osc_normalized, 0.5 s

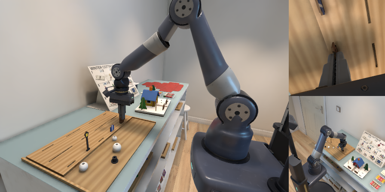R 512 -57 49, 0 0 -100, 99 -13 0, 2. Base. Camera 244 523 356, 25 -92 -30, -96 -27 3

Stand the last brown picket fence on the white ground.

[0.001, -0.001, 0.042, 0.000, 0.000, 0.000, 0.99, 0.000, 0.000, 0.000]
